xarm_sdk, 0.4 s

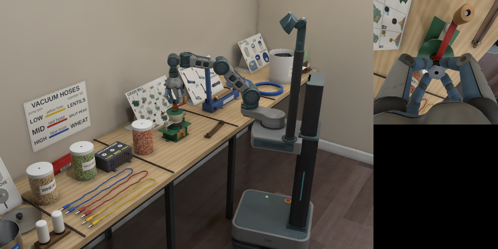R 667 114 253, 0 0 -100, -82 57 0, 30, tips 0 -22 157, 24 0 157, 0 27 157, -25 0 157. Base. Camera -208 2337 1280, 30 -84 -45, -94 -33 -1
arm.set_servo_cartesian([666.6, 114.4, 253.2, 179.9, -0.2, -124.7])
arm.set_gripper_position(159)
arm.move_thumb(0.0, -21.9, 157.0)
arm.move_index(23.7, 0.0, 157.2)
arm.move_middle(0.0, 27.1, 157.1)
arm.move_ring(-25.4, 0.0, 156.8)
base.move(0.0, 0.0, 0.0)

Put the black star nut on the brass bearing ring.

arm.set_servo_cartesian([668.1, 115.0, 249.1, 179.9, -0.2, -124.2])
arm.set_gripper_position(79)
arm.move_thumb(0.0, -11.7, 152.8)
arm.move_index(5.8, 0.0, 148.8)
arm.move_middle(0.0, 8.3, 149.1)
arm.move_ring(-8.7, 0.0, 149.2)
